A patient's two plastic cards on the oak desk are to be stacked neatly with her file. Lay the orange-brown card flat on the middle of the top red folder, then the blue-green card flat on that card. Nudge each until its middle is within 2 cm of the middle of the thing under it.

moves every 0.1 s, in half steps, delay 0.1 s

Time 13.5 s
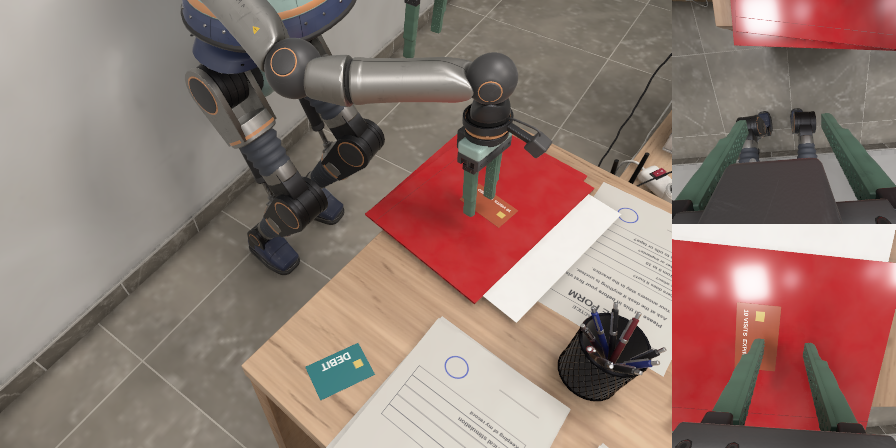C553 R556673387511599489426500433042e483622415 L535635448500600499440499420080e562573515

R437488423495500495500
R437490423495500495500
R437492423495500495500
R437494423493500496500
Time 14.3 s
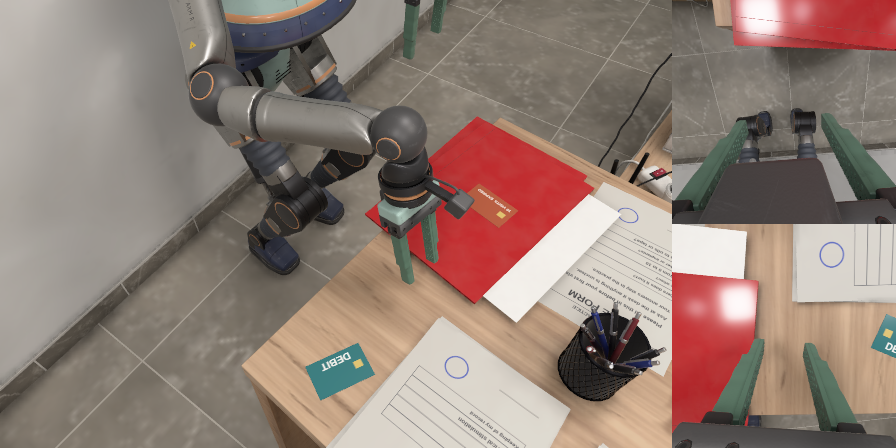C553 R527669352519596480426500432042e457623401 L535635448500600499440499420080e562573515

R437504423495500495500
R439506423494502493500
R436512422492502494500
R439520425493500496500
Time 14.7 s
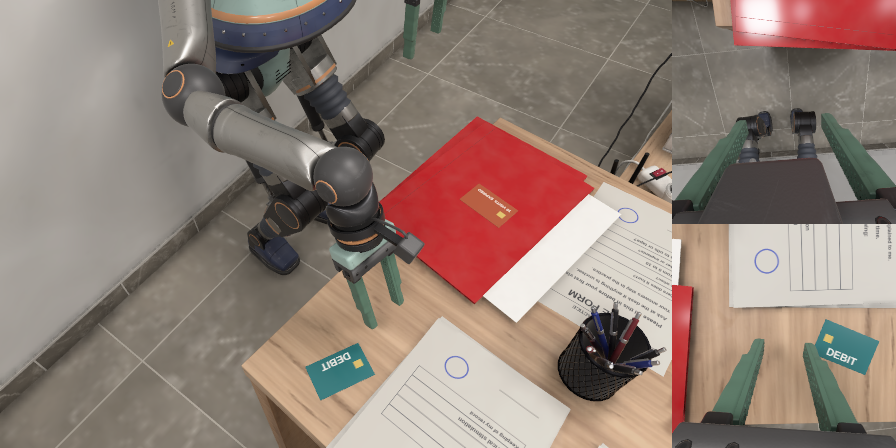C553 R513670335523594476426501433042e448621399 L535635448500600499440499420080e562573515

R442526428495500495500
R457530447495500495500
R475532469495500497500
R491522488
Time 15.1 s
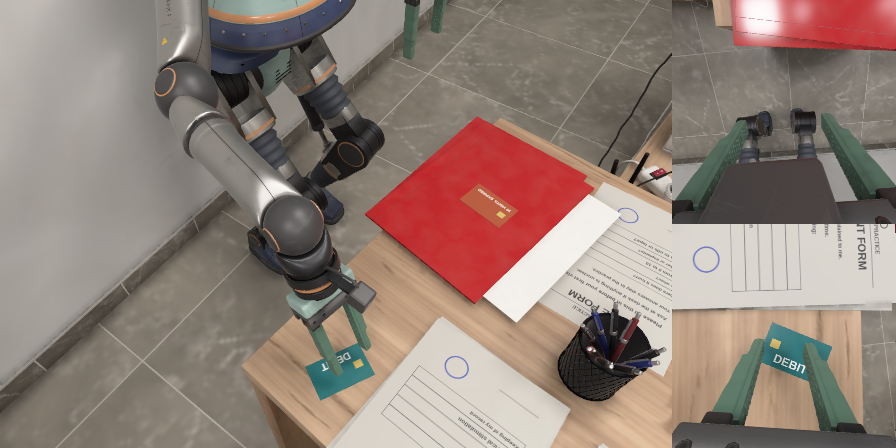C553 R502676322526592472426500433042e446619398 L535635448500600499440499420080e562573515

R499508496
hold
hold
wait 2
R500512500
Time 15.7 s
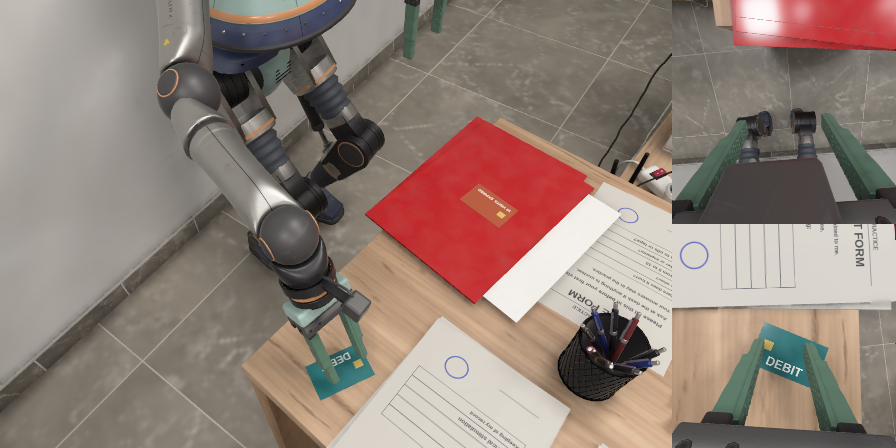C553 R501678321526592471426500433042e447620398 L535635448500600499440499420080e562573515

R502526501
R502528501
R500524500500502500500
R495514503500510500500
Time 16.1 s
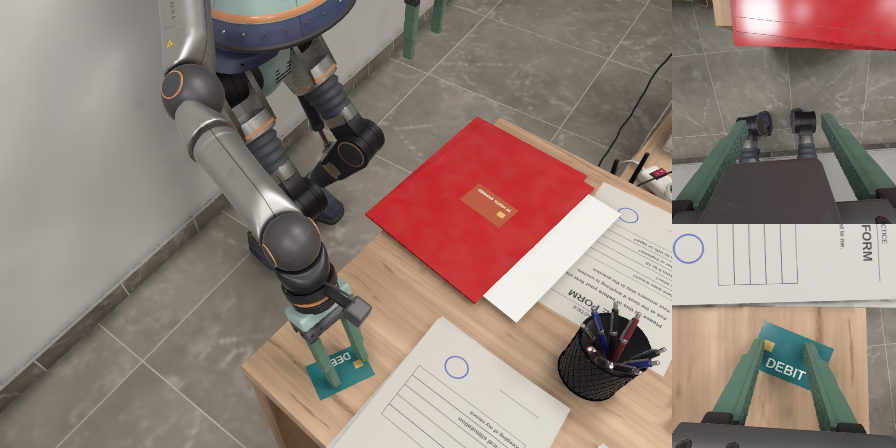C553 R502682321526592471426500433042e448621399 L535635448500600499440499420080e562573515

R489514507501518502500
R482514511502528501500
R477514516502536501500e473522507
R473514517502538501500
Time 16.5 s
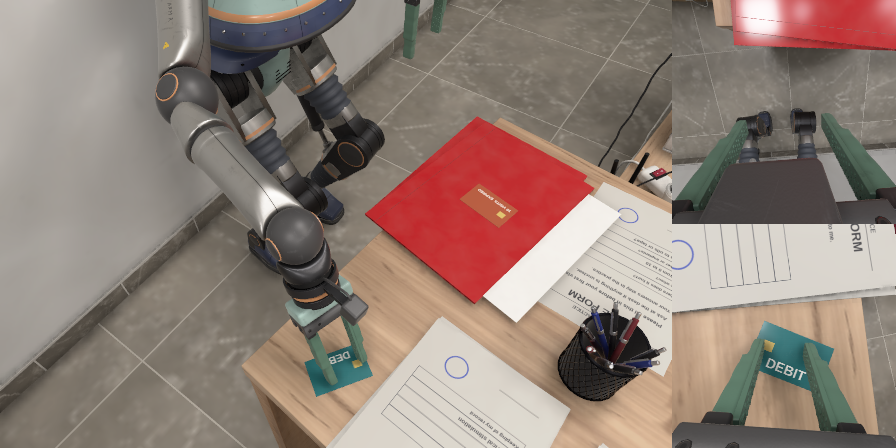C553 R501682322523591467418500442042e445623399 L535635448500600499440499420080e562573515

R473514517504538501500
R473514515504540501500
R475514517504540501500
R475514517504538501500
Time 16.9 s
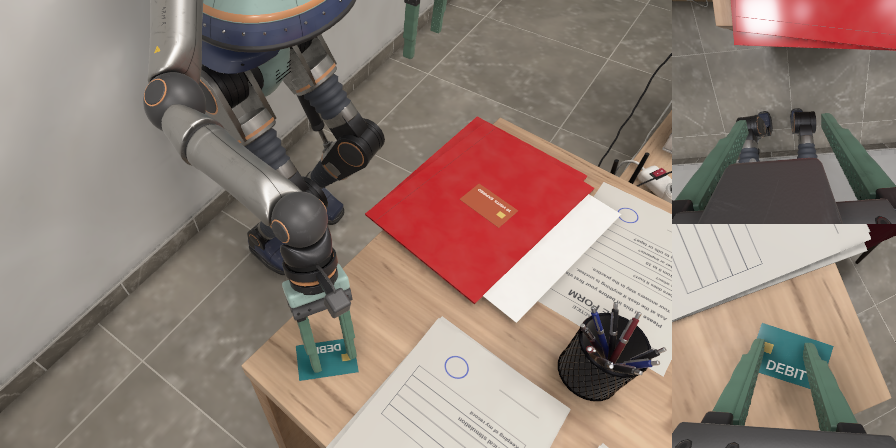C553 R496682325513591462405500468042e440626400 L535635448500600499440499420080e562573515

R473514517504540501500
R473514517502540501500
R476514519502540501500
R474516519504538501500
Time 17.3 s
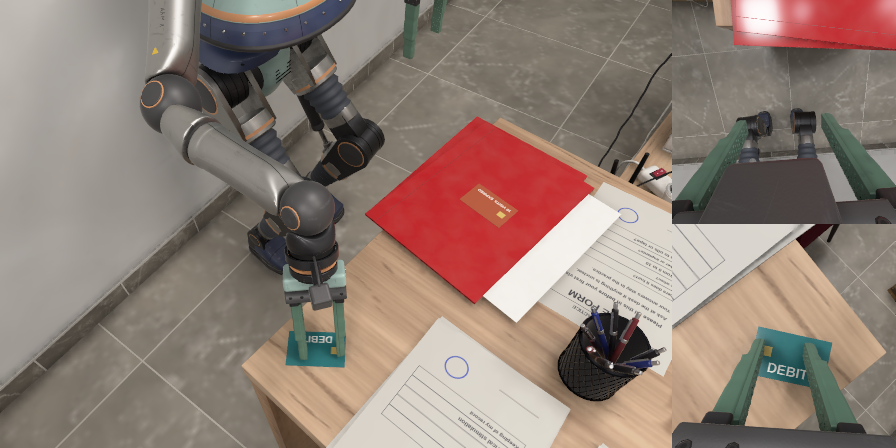C553 R492682328502591460400500496042e438627401 L535635448500600499440499420080e562573515

R474516519504538501500
R474516519504540501500
R476516519504540499500
R474516519502538499500
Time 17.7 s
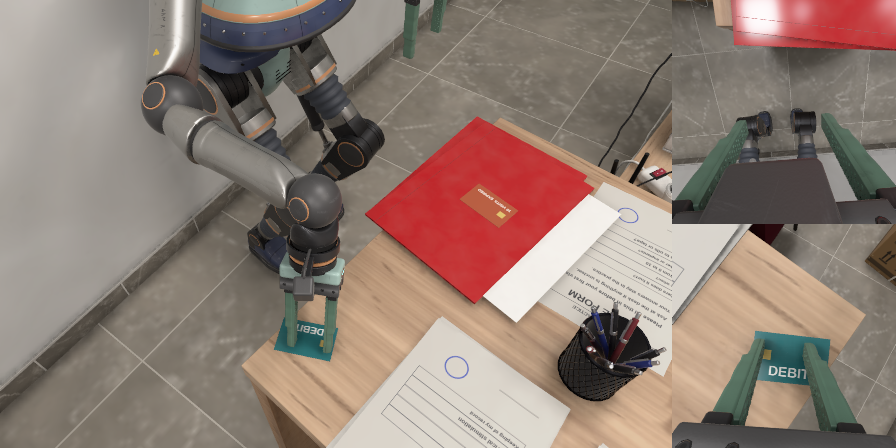C553 R487682331491592461403500524041e439628401 L535635448500600499440499420080e562573515

R474516521502538501500
R476516519504536501500e504500499
R479516516504532499500e501498498
R485516512502520499500
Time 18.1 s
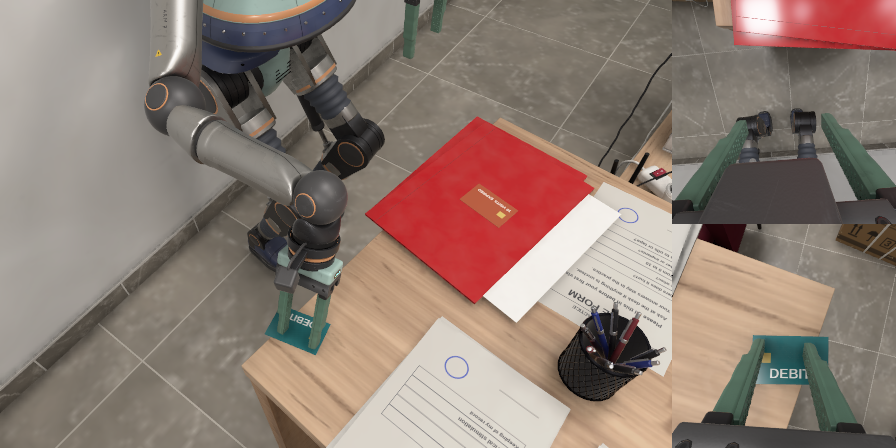C553 R483682334481592465413500549041e439628401 L535635448500600499440499420080e562573515

hold
hold
hold
R499498502
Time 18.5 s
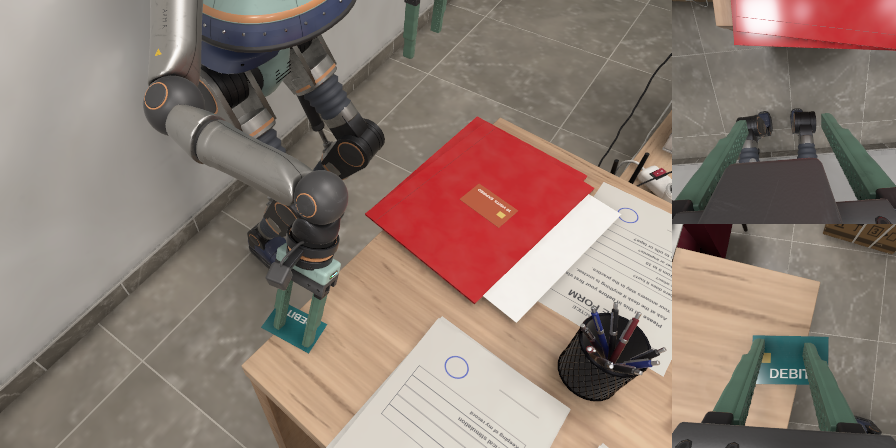C553 R481682335478592466417501556041e439628401 L535635448500600499440499420080e562573515

R501484502504498499500
R498482501504484499500
R495488505505468497524
R490496509507450496500
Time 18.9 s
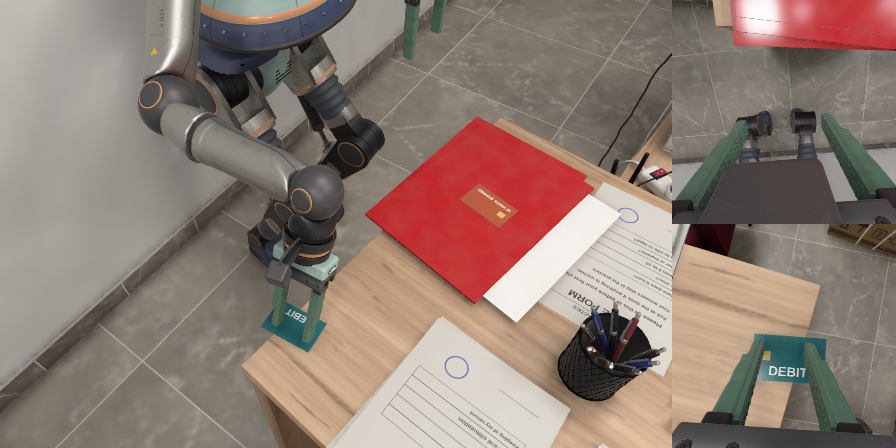C553 R481679336481593467413500549042e438627400 L535635448500600499440499420080e562573515

R488498511509436496500
R488498511512432497500
R488498511512432499500
R489502513511432501500
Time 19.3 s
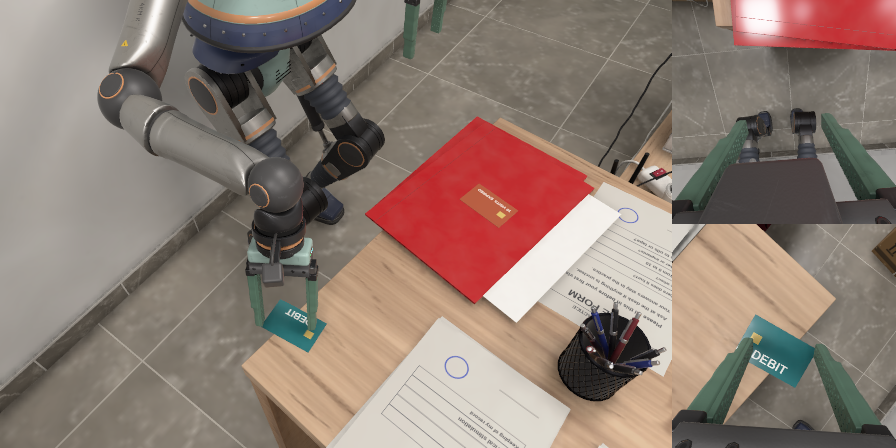C553 R478679338499595470400500503066e424624401 L535635448500600499440499420080e562573515

R487502514511430503500
R489504513511428503500
R488506511512430505500
R487506512510430508500
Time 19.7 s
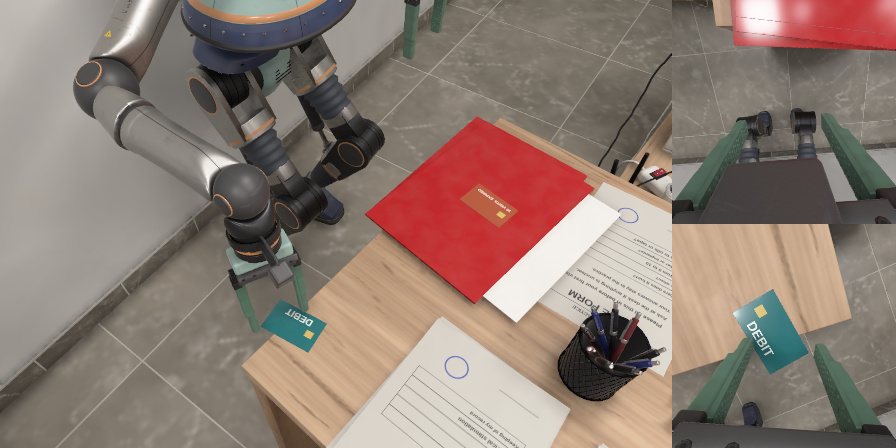C553 R476680341510598481412500452066e417620401 L535635448500600499440499420080e562573515

R488506511508432508500
R488508511506442507500
R492506508506452507500
R495502503503472505500
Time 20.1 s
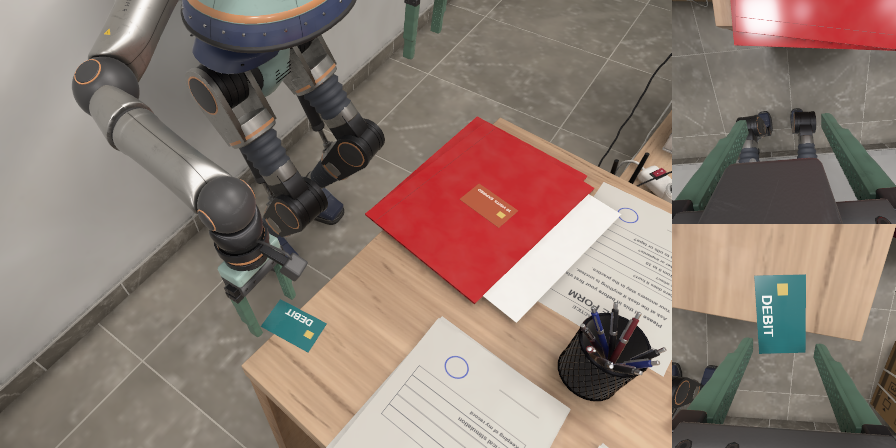C553 R473681344511599492443500418066e417618401 L535635448500600499440499420080e562573515

R501502502
hold
hold
R501510502
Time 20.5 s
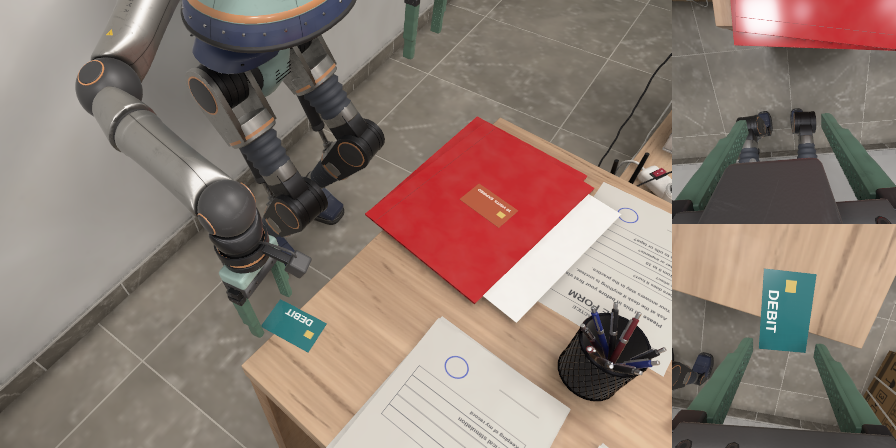C553 R473681344510599494450500413066e419619400 L535635448500600499440499420080e562573515

R499520504500502500486
R499516502
hold
hold
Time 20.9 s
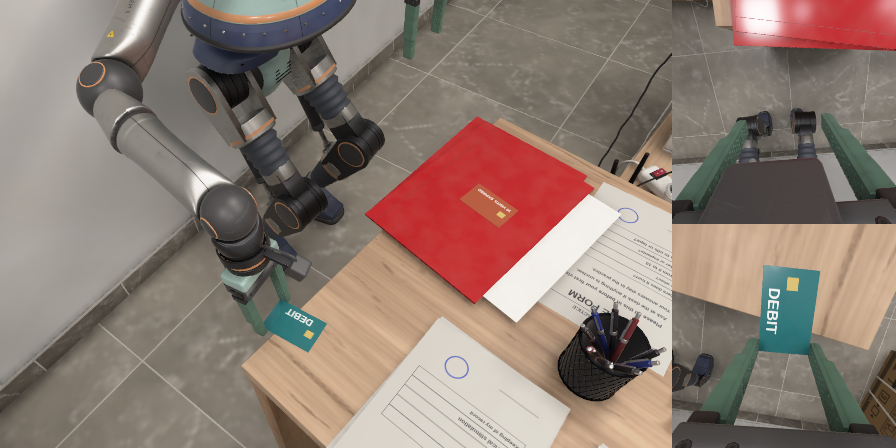C553 R473684345510599494449500414053e418619401 L535635448500600499440499420080e562573515

R500500500500500500497
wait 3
R500484500
R505470503
R522462515500502500500
R543464530500506500500
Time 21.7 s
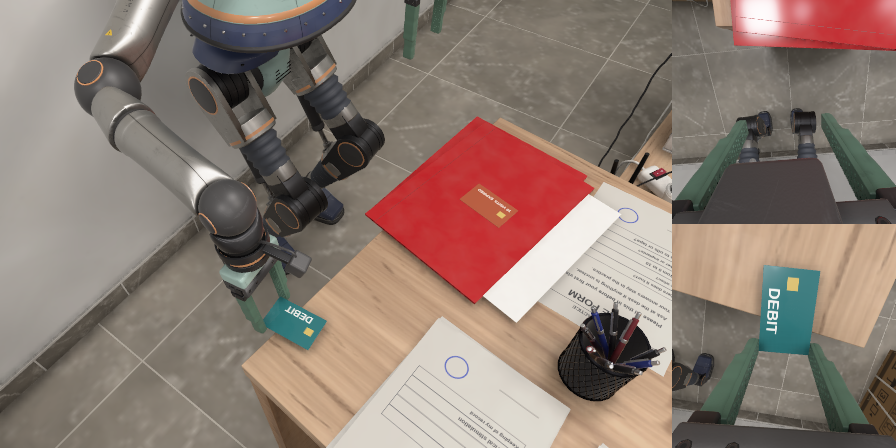C553 R473681345510599494449500414053e418618400 L535635448500600499440499420080e562573515

R563472544500508500500
R575480551501508502500
R582486555502508501500
R582490555502508499500
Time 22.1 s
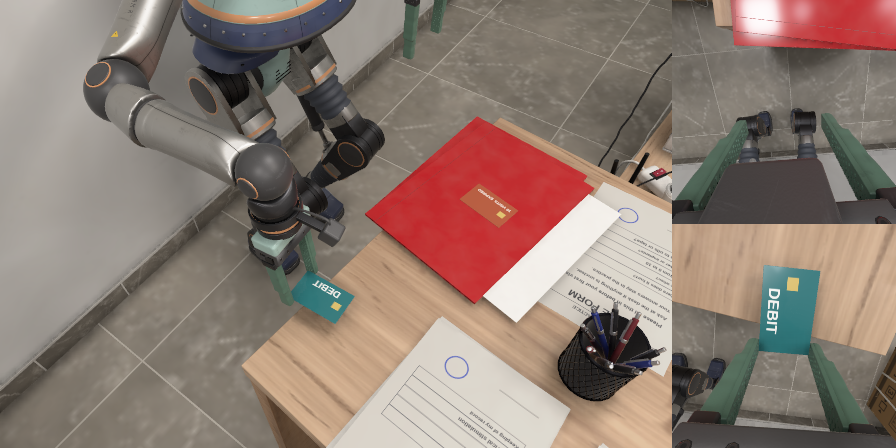C553 R486674354509599493445500416053e423619399 L535635448500600499440499420080e562573515

R583492557500508500500
R583494557501508502500
R581496556502508501500e568522507
R582498555502508499500
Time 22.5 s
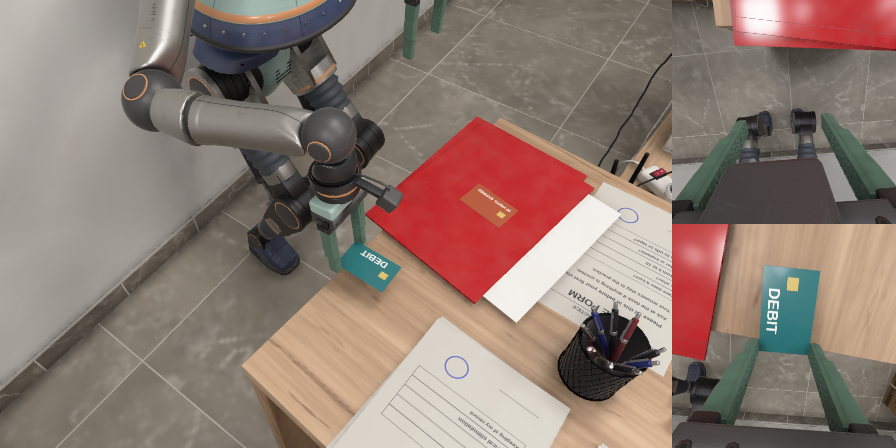C553 R505672366508599493440500420053e435623399 L535635448500600499440499420080e562573515

R582498555500510500500
R581500557501510502500
R581502557502508501500
R582502555502508499500
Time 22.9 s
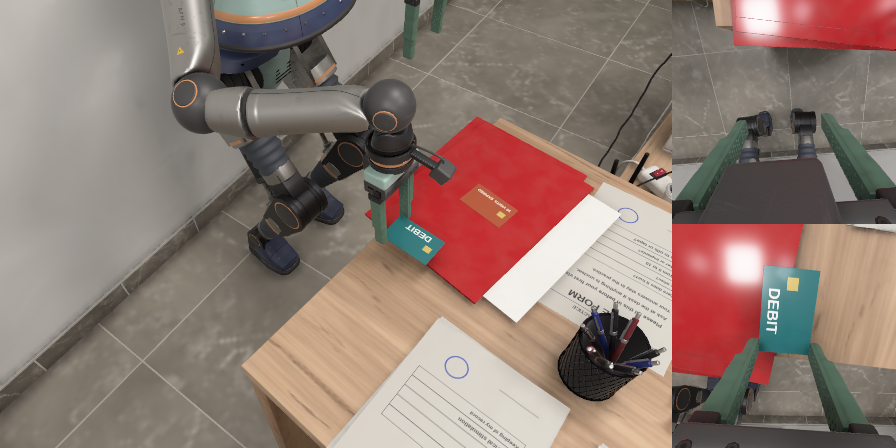C553 R523672378507600494434500425053e452627402 L535635448500600499440499420080e562573515

R582504555500508500500
R583506557500508500500
R583510557500508500500
R581514556500508500500
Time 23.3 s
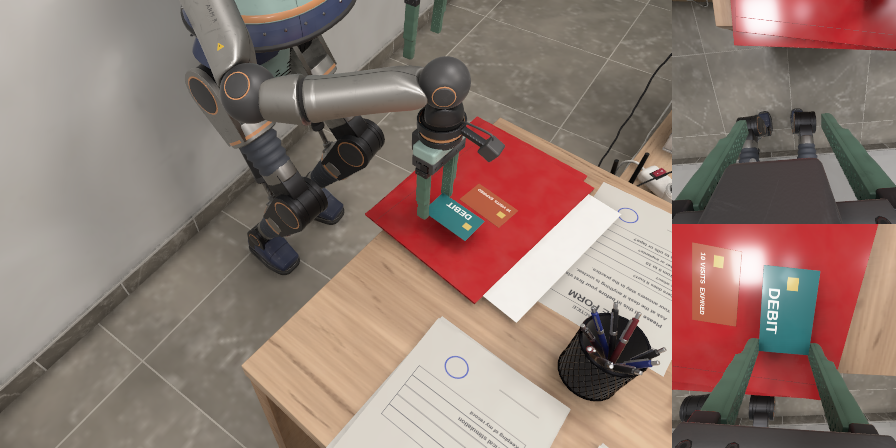C553 R541673390506600494430500429053e469626407 L535635448500600499440500420080e562573515

R568518546500508500500
R553524536500506500500
R528524520502504499500
R510520506
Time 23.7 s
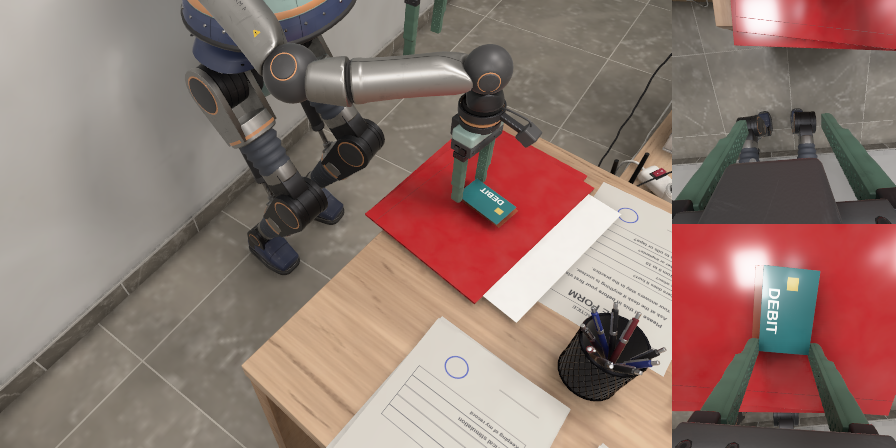C553 R556677401505600494426499433053e483625416 L535635448500600499440499420080e562573515

hold
hold
hold
hold
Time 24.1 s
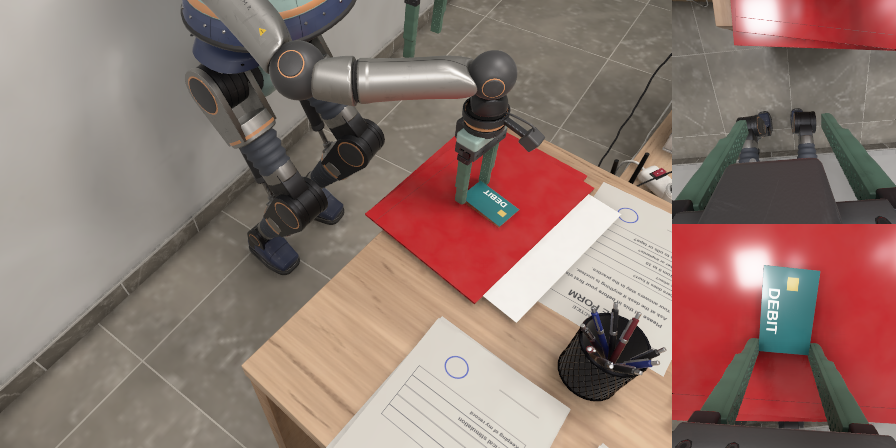C553 R558679401505600494425500434053e484625417 L535635448500600499440499420080e562573515

R500502500500500500511
hold
R500500500
hold
R500490500500500500506
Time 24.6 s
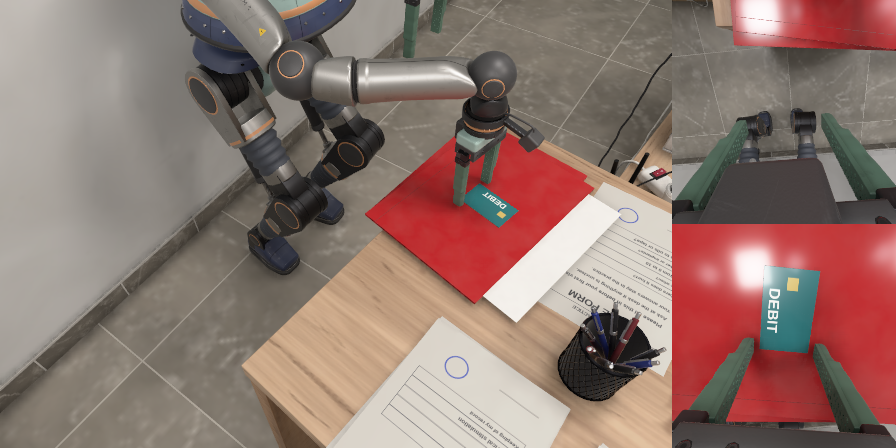C553 R558680401505600494425500434064e484625417 L535635448500600499440499420080e562573515

R500474500
R496456499498500499510e498494494
R492444500
R482438501
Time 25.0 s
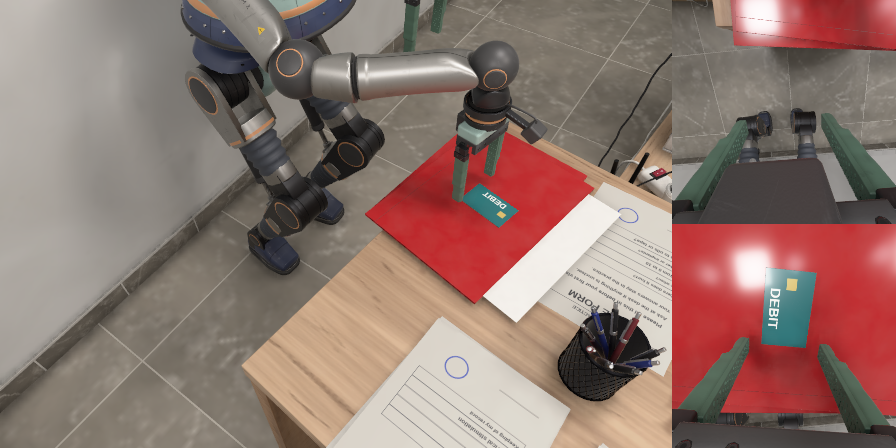C553 R557674401506600494425500433079e484624417 L535635448500600499440499420080e562573515

R468432502498500499500e471482466
R453434504497500497500e455480456
R443440504e444474452
R443452504500500500500e448470458
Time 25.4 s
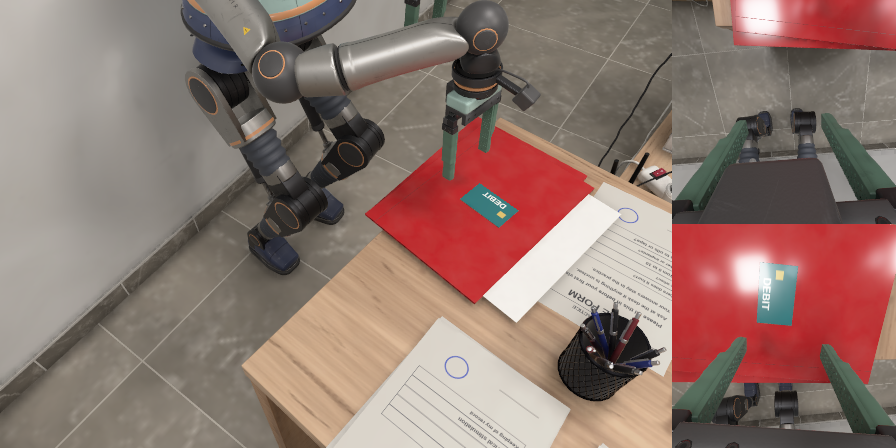C553 R552662402507599492425500434080e478621410 L535635448500600499440499420080e562573515

R452468504498500501500e457474468
R470484504e470482479
R488496503
hold
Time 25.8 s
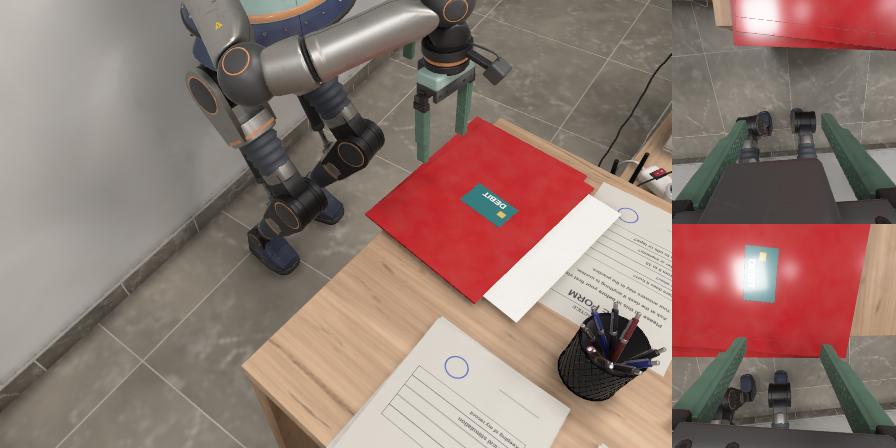C553 R540652403508599490425500433080e468615403 L535635448500600499440499420080e562573515

R500500500
hold
hold
R500500500
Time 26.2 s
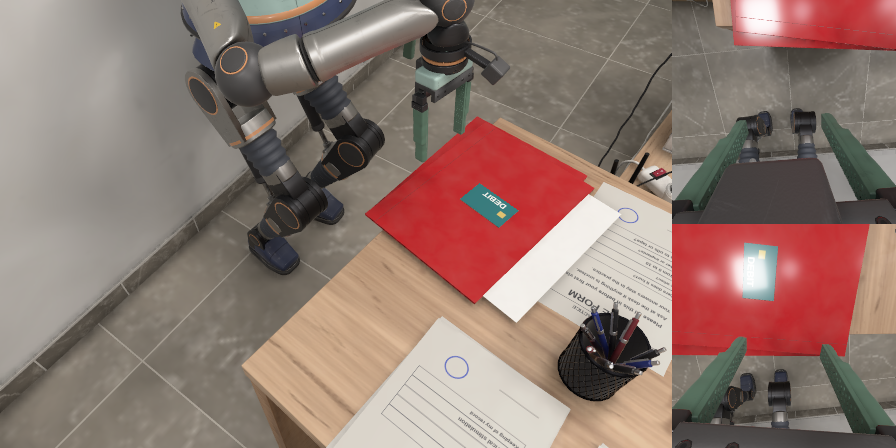C553 R540652403508599491425500433080e468615402 L535635448500600499440499420080e562573515

hold
hold
hold
hold
